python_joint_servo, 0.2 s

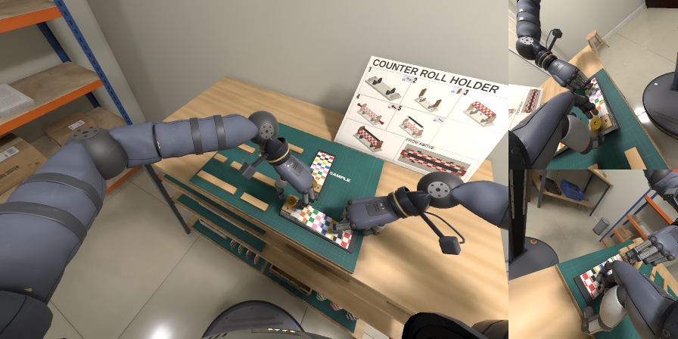R joints 93 87 -122 124 111 -44 -67, 323 -274 25, 0 2 -100, 8 100 2, 34, tips 15 13 110, 15 80 110, 7 43 74, -10 40 66, -21 39 60. L joints 79 9 -92 86 107 -61 -51, 411 -120 70, 0 1 -100, 52 86 1, 36, tips 15 -22 124, 24 -72 125, 7 -72 125, -10 -41 64, -22 -39 57. Torso joints 714. Base. Head -3 51. Camera 125 -3 560, 63 -4 -78, -6 -100 0
right.servo_j([1.625, 1.520, -2.127, 2.172, 1.941, -0.771, -1.172])
right.gripper.move(0.034)
right.move_thumb(0.015, 0.013, 0.110)
right.move_index(0.015, 0.080, 0.110)
right.move_middle(0.007, 0.043, 0.074)
right.move_ring(-0.010, 0.040, 0.066)
right.move_little(-0.021, 0.039, 0.060)
left.servo_j([1.380, 0.156, -1.601, 1.505, 1.871, -1.062, -0.897])
left.gripper.move(0.036)
left.move_thumb(0.015, -0.022, 0.124)
left.move_index(0.024, -0.072, 0.125)
left.move_middle(0.007, -0.072, 0.125)
left.move_ring(-0.010, -0.041, 0.064)
left.move_little(-0.022, -0.039, 0.057)
torso.move(0.714)
base.move(0.000, 0.000, 0.000)
head.move(-0.059, 0.891)

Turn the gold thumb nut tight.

right.servo_j([1.621, 1.510, -2.133, 2.168, 1.918, -0.767, -1.155])
right.gripper.move(0.036)
right.move_index(0.014, 0.085, 0.113)
left.servo_j([1.440, 0.233, -1.689, 1.685, 1.644, -0.826, -0.365])
left.move_index(0.024, -0.073, 0.125)
left.move_ring(-0.010, -0.041, 0.065)
left.move_little(-0.021, -0.039, 0.059)
torso.move(0.713)
